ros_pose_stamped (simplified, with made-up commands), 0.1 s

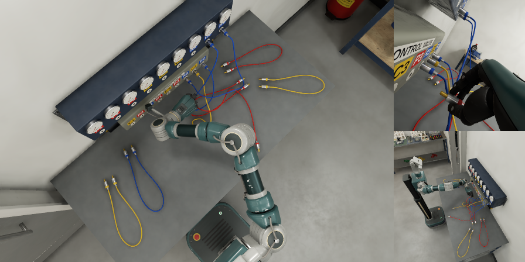R 642 -346 172, 13 -55 -83, -1 -83 55, 10, tips 16 27 124, 24 53 126, 6 52 125, -10 43 56, -22 41 51. Base. Camera 325 -85 1322, 16 -15 -97, -69 -72 0
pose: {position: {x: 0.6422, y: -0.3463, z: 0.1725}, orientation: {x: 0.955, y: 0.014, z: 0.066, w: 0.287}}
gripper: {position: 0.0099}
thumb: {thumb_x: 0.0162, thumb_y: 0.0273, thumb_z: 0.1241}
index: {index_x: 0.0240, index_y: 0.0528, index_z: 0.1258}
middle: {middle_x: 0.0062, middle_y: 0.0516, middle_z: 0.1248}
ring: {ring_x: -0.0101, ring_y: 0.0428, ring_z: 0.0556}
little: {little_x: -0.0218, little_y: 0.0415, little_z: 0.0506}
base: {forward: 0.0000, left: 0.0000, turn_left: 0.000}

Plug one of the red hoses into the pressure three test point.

pose: {position: {x: 0.6696, y: -0.3478, z: 0.1757}, orientation: {x: 0.952, y: 0.044, z: 0.078, w: 0.293}}
gripper: {position: 0.0000}
thumb: {thumb_x: 0.0181, thumb_y: 0.0532, thumb_z: 0.1151}
index: {index_x: 0.0211, index_y: 0.0416, index_z: 0.1213}
middle: {middle_x: 0.0049, middle_y: 0.0380, middle_z: 0.1170}
ring: {ring_x: -0.0102, ring_y: 0.0430, ring_z: 0.0551}
little: {little_x: -0.0211, little_y: 0.0407, little_z: 0.0514}
base: {forward: -0.0001, left: -0.0002, turn_left: 0.000}
